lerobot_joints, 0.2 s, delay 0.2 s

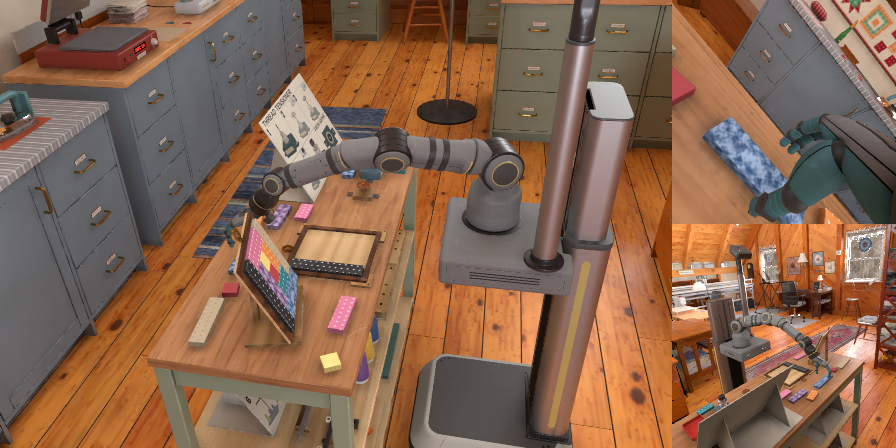R joints -20 71 -28 51 40 28 -16, 703 99 832, 0 1 -100, 100 9 0, 64, tips 13 1 104, 18 77 105, 3 78 105. Torso joints 549. Base. Camera 103 1377 1796, 22 -81 -55, -97 -23 -5
{"j1.pos": -20.4, "j2.pos": 70.7, "j3.pos": -27.5, "j4.pos": 50.7, "j5.pos": 40.2, "j6.pos": 27.8, "j7.pos": -16.3, "grip.pos": 79, "thumb_x.pos": 13.0, "thumb_y.pos": 1.2, "thumb_z.pos": 104.4, "index_x.pos": 18.2, "index_y.pos": 76.8, "index_z.pos": 105.0, "middle_x.pos": 3.4, "middle_y.pos": 77.9, "middle_z.pos": 105.3, "t1.pos": 549.1, "forward.pos": 0.0, "left.pos": 0.0, "turn_left.pos": 0.0}

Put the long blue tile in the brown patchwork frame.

{"j1.pos": -21.3, "j2.pos": 76.5, "j3.pos": -33.1, "j4.pos": 42.9, "j5.pos": 38.9, "j6.pos": 30.6, "j7.pos": -6.0, "grip.pos": 79, "thumb_x.pos": 13.1, "thumb_y.pos": 0.6, "thumb_z.pos": 104.4, "index_x.pos": 18.2, "index_y.pos": 77.0, "index_z.pos": 105.0, "middle_x.pos": 3.4, "middle_y.pos": 78.1, "middle_z.pos": 105.3, "t1.pos": 549.1, "forward.pos": 0.0, "left.pos": -0.1, "turn_left.pos": 0.0}
